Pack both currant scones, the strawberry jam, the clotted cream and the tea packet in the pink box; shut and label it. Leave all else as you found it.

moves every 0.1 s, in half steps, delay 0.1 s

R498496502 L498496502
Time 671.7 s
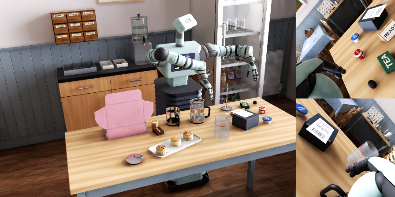C522 R589688705500600500528500404081t513490603i518589604m503590605e514616715 L679680764500600500472500596081t513510603i518411604m503411605e678652859

R498490502 L498490502e502486500
R498478502e506470510 L498478502e502468504
R496462502498500500500e507446520 L496464504e502448506
R496450504e507436522 L496450506498500500500e502434506
R496446506e505438520 L496444504e504432502
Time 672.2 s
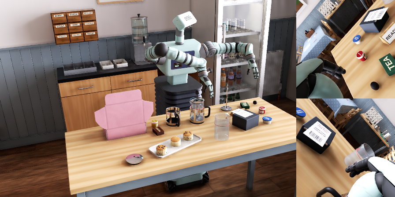C522 R589679705500600499528499404081t513490603i518589604m503590605e514605718 L679672765500600499472501596081t513510603i518411604m503411605e678642860

R498444502e503440520 L498444502e504432500
R498458498e503454514 L498456500e502444500
R498462498e503458512 L498460498e502450498
R498458500e503452514 L498456498e502444500
R498460502e505454514 L498458502e502448500
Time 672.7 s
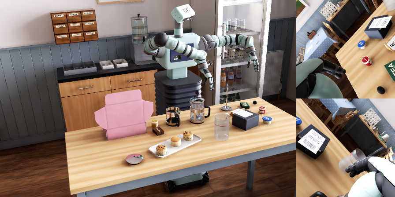C522 R589668705500600499528500404081t513490603i518589604m503590605e515590723 L679660764499600499472500596081t513510603i518411604m503411605e678625861

R496464502e505460512 L496462504e502454500
R498466502e506462510 L496466502e502456498
R498476500e508466508 L498474500e502456498
R498490500502500500500e508482504
Re504494502 L498498502502500500500
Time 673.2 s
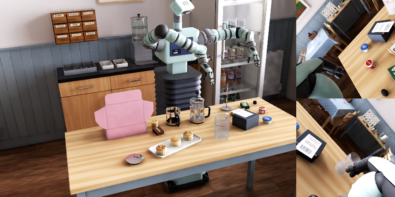C522 R589661705500600500528500404081t513490603i518589604m503590605e517581725 L679653765500600499472501596081t513510603i518411604m503411605e679613861

hold
hold
hold
L496494502
R498498506502500498500
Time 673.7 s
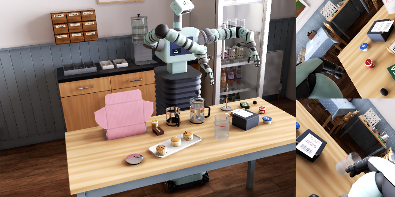C522 R589662705500600500528500404081t513490603i518589604m503590605e517581725 L679654764499600500472500596081t513510603i518411604m503411605e679613860

R499502514508504494500
R503506524519508489500e492510494
R506512536529510483500e488514491
R512512551539514478500e482518489
R515508563549520474500e475528485
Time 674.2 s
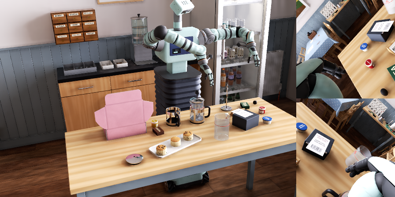C522 R591665714513597521521518404081t513490603i518589604m503590605e514584723 L679654764499600500472500596081t513510603i518411604m503411605e679613860

R521498569560526469500e471536483
R527486573568530463500e467540482
R531468574578536462500e461540484
R535448568586544458500e457548484
R536426552592550456500e451554486
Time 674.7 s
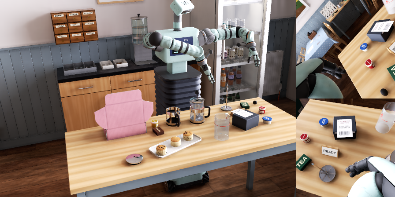C522 R601658734555554564509572431081t513490603i518589604m503590605e504595719 L679654764499600500472500596081t513510603i518411604m503411605e679614860

R531404529600556455500e444556489 Le498500500
R522392501608560455500e440562491
R508386466612564455500e432568497
R489380429616568457500e430566503
R467392398622570460500e427566511
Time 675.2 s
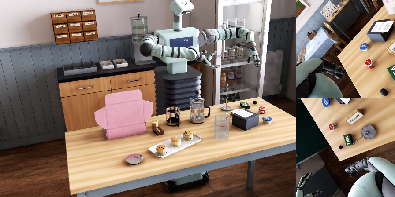C522 R607626729591468526529595515081t513490603i518589604m503590605e487609718 L679654764499600500472500596081t513510603i518411604m503411605e679614860

R442416375624570460500e429564515
R419438360624568462500
R397468359622566466500
R380488368620564466500e426540533
R373510390614560469500e428536537 L498496502
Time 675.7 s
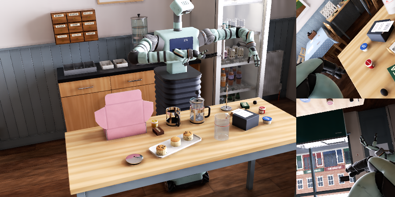C522 R583613689562472426579524557081t513490603i518589604m503590605e467622724 L679654764499600500472500596081t513510603i518411604m503411605e679614860

R370528416609554473500e432526539
R371538444603548475500e438516539
R377542470597544479500e438508541
R388546495591540482500e446500539
R401544517587536486500e450496540
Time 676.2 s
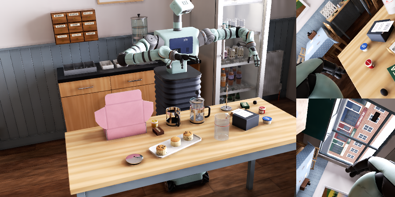C522 R549626675525547415595469510081t513490603i518589604m503590605e449625735 L679654764499600500472500596081t513510603i518411604m503411605e679614860

R412540534581530490500e452492540
R424536548572526493500e460488536
R433530557566522497500e464486534
R443522561560518499500e471484531
R453516564554514501500e473482529
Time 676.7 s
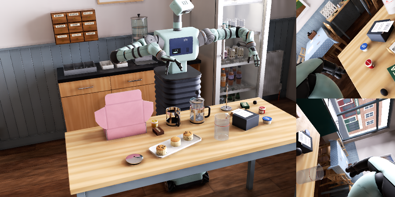C522 R529638689513590458590471467081t513490603i518589604m503590605e438621745 L679654764499600500472500596081t513510603i518411604m503411605e679614860

R461510562548510502500e477484525
R469504557540508504500e483484519
R474502549532506504500e489488516
R480500541526504503500e489488514
R485498531518502503500e494490510
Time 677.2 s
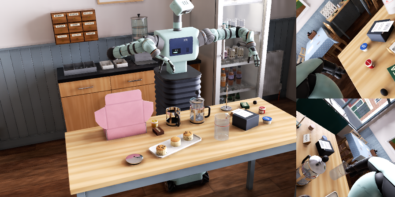C522 R521640704509599491587488453081t513490603i518589604m503590605e433618751 L679654764499600500472500596081t513510603i518411604m503411605e679614860

R489498520512502503500e496494506
hold
hold
R500496502
hold
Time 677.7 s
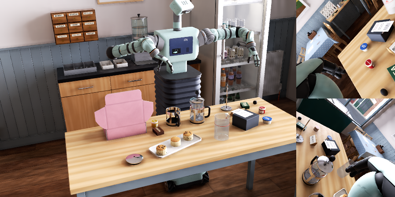C522 R520640707508600496587491452081t513490603i518589604m503590605e433617751 L679654764499600500472500596081t513510603i518411604m503411605e679613860

hold
hold
R498496502
R498494504
hold
R498496502
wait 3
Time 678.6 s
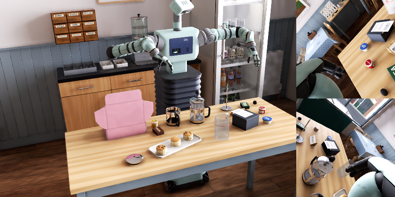C522 R519640707508600496587491452081t513490603i518589604m503590605e433616751 L679654764499600500472500596081t513510603i518411604m503411605e679613860

L494496500498502500500
L486496491498506502500e504512492
L475496483498512504500e509516482
Re500498500 L463494472496518504500e509520474
L452490464496524506500e512524465
L442486459496528506500e514522457
